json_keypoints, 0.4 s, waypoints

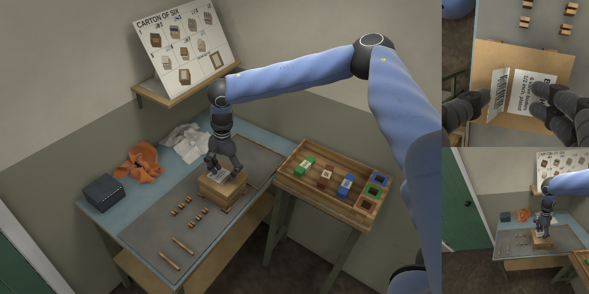R 783 -294 148, -2 -1 -100, 93 36 -3, 51, tips 0 -44 177, 15 30 178, -15 30 178. Base. Camera 147 193 988, 60 -45 -67, -60 -80 0
{"arm": {"points": [785.9, -293.2, 267.5, 749.9, -307.1, 148.5, 816.2, -281.6, 146.7], "thumb": [0.0, -43.5, 176.9], "index": [15.2, 30.0, 178.1], "middle": [-15.2, 30.0, 178.0]}, "base": [0.0, 0.0, 0.000]}

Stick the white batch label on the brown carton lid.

{"arm": {"points": [809.2, -285.6, 260.5, 758.0, -305.2, 148.0, 823.6, -280.1, 136.3], "thumb": [0.0, -39.3, 176.7], "index": [15.2, 33.3, 178.0], "middle": [-15.2, 33.3, 177.9]}}
